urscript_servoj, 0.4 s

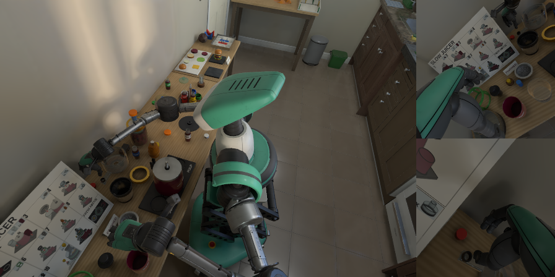R joints 94 1 -84 59 47 -78 70, 662 59 86, -1 0 -100, 98 -18 -1, 41, tips 15 19 124, 24 75 125, 6 75 125, -10 40 66, -21 39 60. L joints 108 112 -62 126 110 -82 -1, 347 390 282, 1 0 -100, -94 33 -1, 96, tips 15 12 123, 21 -106 124, 4 -106 125, -13 -107 122, -28 -104 102. Torso joints 193. Base. Camera 165 606 996, 0 -66 -75, -100 -5 6
servoj([1.6479, 0.0173, -1.4593, 1.0211, 0.8242, -1.3692, 1.2244]) # right
rq_move(145) # right
set_thumb([0.015, 0.019, 0.124]) # right
set_index([0.024, 0.075, 0.125]) # right
set_middle([0.006, 0.075, 0.125]) # right
set_ring([-0.010, 0.040, 0.066]) # right
set_little([-0.021, 0.039, 0.060]) # right
servoj([1.8878, 1.9633, -1.0830, 2.2041, 1.9278, -1.4269, -0.0174]) # left
rq_move(0) # left
set_thumb([0.015, 0.012, 0.123]) # left
set_index([0.021, -0.106, 0.124]) # left
set_middle([0.004, -0.106, 0.125]) # left
set_ring([-0.013, -0.107, 0.122]) # left
set_little([-0.028, -0.104, 0.102]) # left
set_torso([0.193])
set_base([0.000, 0.000, 0.0000])

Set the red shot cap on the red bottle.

servoj([1.5950, -0.1869, -1.4797, 0.6793, 0.7749, -1.2469, 1.2017]) # right
rq_move(146) # right
servoj([1.8880, 1.9619, -1.0811, 2.1982, 1.9356, -1.4346, -0.0249]) # left
set_middle([0.004, -0.106, 0.126]) # left
set_base([0.000, 0.000, -0.0001])
